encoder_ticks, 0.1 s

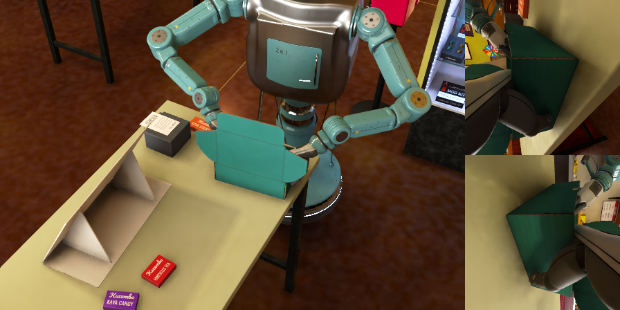R joints 78 44 -88 104 50 -30 -29, 581 -103 27, 65 -1 -76, 2 100 1, 18, tips 15 30 124, 21 63 125, 4 63 125. L joints 60 44 -63 102 60 -40 -53, 587 128 27, 65 0 -76, 0 100 0, 7, tips 13 -38 122, 21 -59 124, 3 -62 125. Torso joints 232. Base. Camera 1805 399 1385, -66 -25 -71, -35 94 -1
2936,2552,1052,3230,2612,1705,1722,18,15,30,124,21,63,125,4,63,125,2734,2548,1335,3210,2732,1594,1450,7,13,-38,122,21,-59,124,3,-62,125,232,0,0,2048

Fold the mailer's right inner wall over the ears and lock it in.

2933,2552,1052,3228,2606,1707,1722,18,15,31,124,21,63,125,4,63,125,2731,2547,1334,3207,2727,1600,1447,0,12,-42,120,21,-57,124,3,-61,125,231,-1,10,2035
